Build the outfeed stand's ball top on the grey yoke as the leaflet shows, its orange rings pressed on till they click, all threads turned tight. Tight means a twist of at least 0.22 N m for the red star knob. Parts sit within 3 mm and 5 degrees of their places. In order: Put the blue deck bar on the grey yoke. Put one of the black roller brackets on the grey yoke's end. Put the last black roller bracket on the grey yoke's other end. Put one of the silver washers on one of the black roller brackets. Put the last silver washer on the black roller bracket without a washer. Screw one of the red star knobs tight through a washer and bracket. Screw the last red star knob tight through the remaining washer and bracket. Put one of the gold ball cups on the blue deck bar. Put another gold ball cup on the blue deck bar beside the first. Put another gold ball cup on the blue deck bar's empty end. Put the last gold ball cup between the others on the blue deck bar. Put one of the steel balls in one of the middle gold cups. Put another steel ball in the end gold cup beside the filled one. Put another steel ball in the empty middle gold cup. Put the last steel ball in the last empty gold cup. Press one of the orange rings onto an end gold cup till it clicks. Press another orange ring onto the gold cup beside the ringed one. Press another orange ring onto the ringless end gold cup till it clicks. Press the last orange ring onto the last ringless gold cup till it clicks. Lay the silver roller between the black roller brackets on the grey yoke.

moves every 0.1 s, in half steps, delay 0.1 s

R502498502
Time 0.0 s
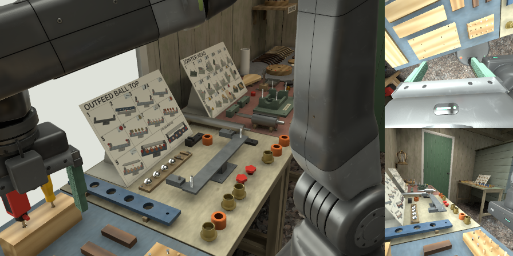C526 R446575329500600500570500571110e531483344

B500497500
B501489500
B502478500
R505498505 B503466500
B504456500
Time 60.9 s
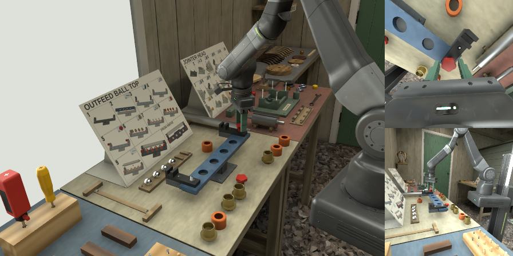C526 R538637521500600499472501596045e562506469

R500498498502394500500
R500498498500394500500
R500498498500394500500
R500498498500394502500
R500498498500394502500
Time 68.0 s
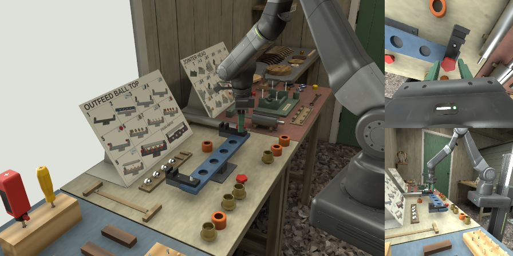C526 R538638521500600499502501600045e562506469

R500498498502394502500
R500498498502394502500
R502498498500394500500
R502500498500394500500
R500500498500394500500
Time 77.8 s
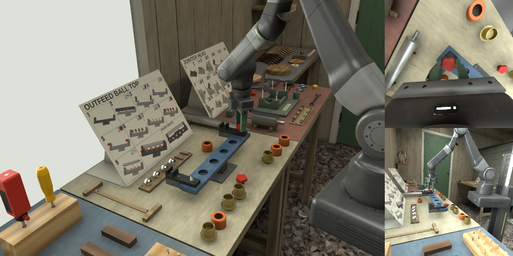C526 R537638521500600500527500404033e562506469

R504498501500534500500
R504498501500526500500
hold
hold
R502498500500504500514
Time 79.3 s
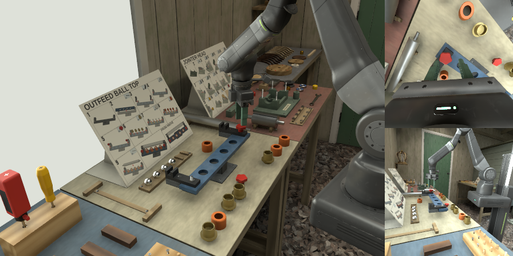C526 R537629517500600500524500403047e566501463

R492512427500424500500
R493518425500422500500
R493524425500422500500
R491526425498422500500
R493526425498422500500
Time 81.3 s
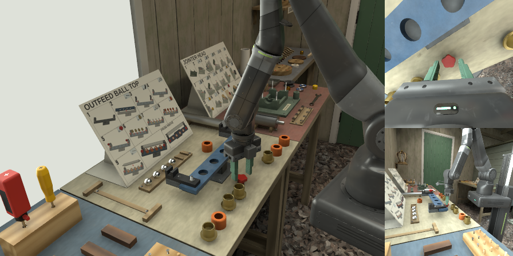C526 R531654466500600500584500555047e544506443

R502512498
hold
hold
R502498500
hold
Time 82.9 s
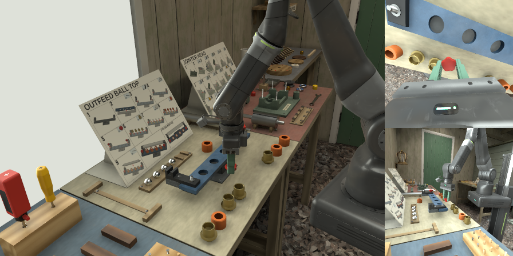C526 R522642461500600500507500600033e550499435

R472484486500424502500
R473484484500422502500
R475484485500422500500
R474484487500424500500
R474484487500424500500
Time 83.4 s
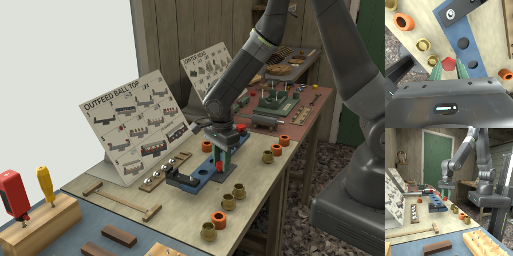C526 R514638457500600500438500579033e551498431

R473484484500422502500
R475484485500422502500
R472484486500422500500
R474484487500422500500
R473486484500424502500
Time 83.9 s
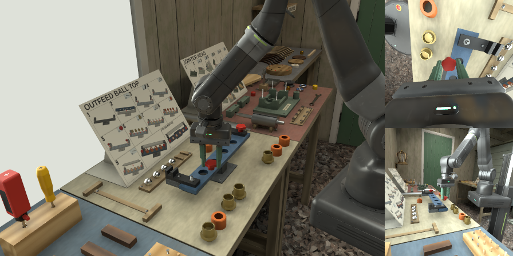C526 R506633453500600500401500516033e551498428

R475486485500424502500
R474486487500422500500
R474488487500422500500
R473492484500424502500
R476496485500426502500
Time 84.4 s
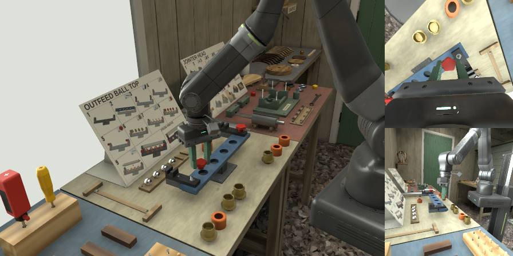C526 R498630449500600500416500446033e550498425

R478502487500432500500
R484510491500448500500
R489514494500466502500
R498510498500484502500
hold
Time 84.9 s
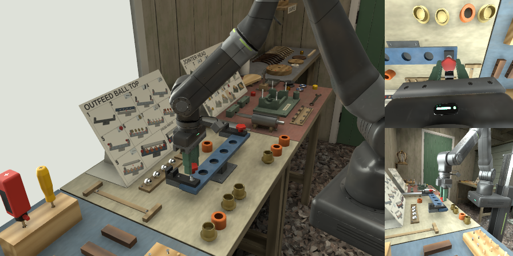C526 R492632446500600499457499410033e546501424

hold
R502498500
hold
R504502503
R504506503
R504510501
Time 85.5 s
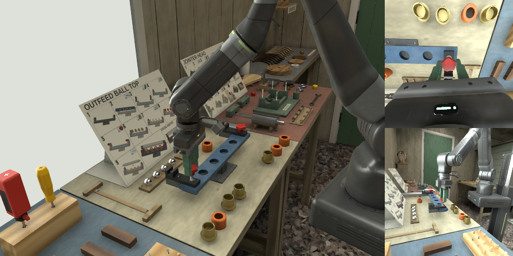C526 R492633447500600499458499409033e545501424

R502512500
R502514500
R502514500502506500500
R502512500502544498500
R504502501500584500500
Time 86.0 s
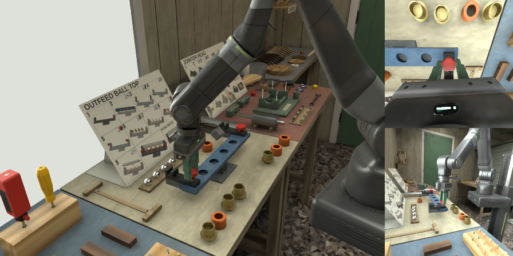C526 R492637446500600500453500412033e543503424

R504500501500604500500
R504500501500608500500
R504500501500608500500
R504500501498608500500
R504500501498608500500
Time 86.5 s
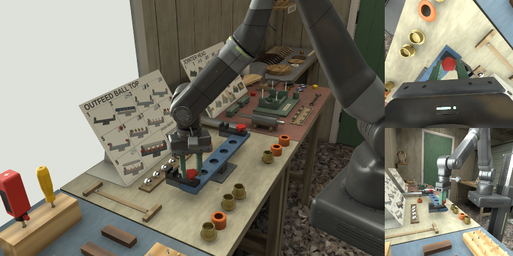C526 R492637446500600500401500489033e542503424

R504500501500606500500
R504500501500606500500
R504500501498608500500
R504500501498608500500
R504500501500608500500
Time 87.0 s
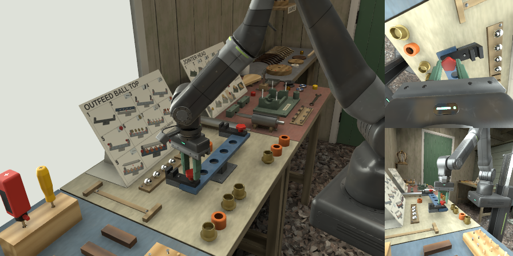C526 R492637446500600500438500579033e542503424

R504500501500608500500
R504500501500606500500
R504500501500606500500
R504500503500606500500
R504500503500606500500
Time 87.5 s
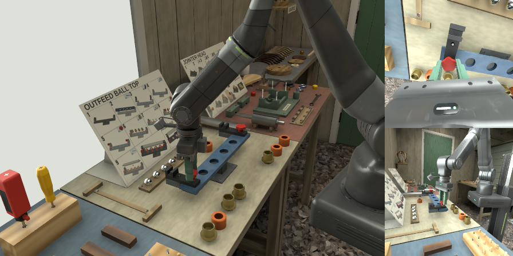C526 R492637446500600500534500594033e542503424

R504500503500608500500
R504500503500608500500
R504500503500606500500
R504500503500606500500
R504500503500608500500
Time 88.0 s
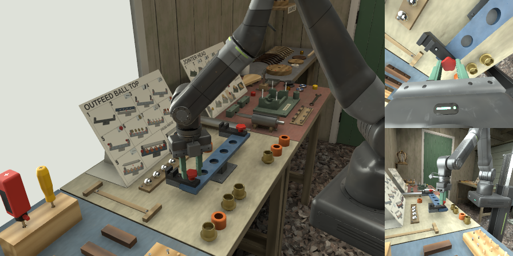C526 R492637446500600500598500522033e542503424

R504500503500608500500
R504500503500606500500
R504498503500606500500
R504498503500608500500
R504498503500608500500
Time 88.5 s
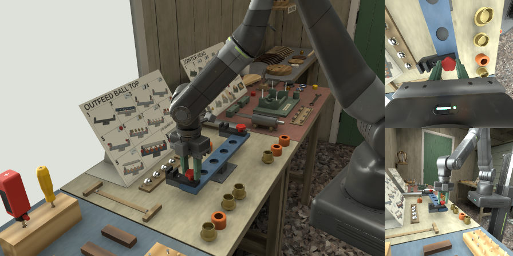C526 R492637446500600500570500429033e542503424

R504498503500598500500
R504498503500562500500
hold
hold
hold
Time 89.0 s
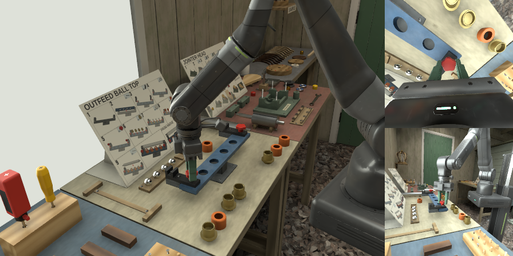C526 R492637446500600499519500402033e542503424

R504498503500500500512
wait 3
R504498501
hold
R502498498500476500500
R502498500500432500500
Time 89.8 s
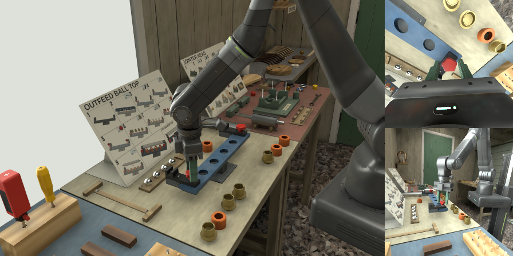C526 R492637447500600499519499402045e542503425

R502498500500402500500
R502498500500394502500
R502498500500394502500
R504498501500394500500
R502500498502394500500
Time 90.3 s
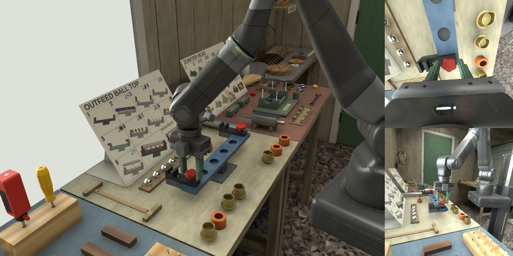C526 R492637447500600499586500449045e542503425

R502500498500394500500
R502498500500394500500
R502498502500394502500
R504498501500394500500
R504498501500394500500
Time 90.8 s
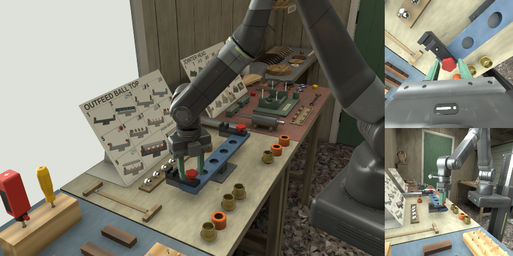C526 R492637447500600500589500545045e542503424

R502498498500394500500
R502498500500394500500
R502498500500394500500
R502500500500394500500
R502500498500394500500
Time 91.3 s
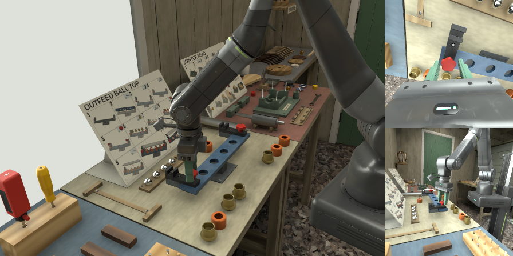C526 R492637447500600500509500600045e542503424

R502498498500394502500
R504498501500394502500
R504498501502394500500
R502498500502394500500
R502498500500394500500
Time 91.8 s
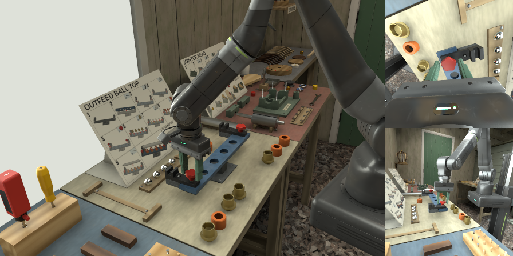C526 R492637447500600500421500561045e542503424

R502498500500394500500
R502500500500394500500
R504500499500394500500
R504498501500394502500
R502498500500394502500
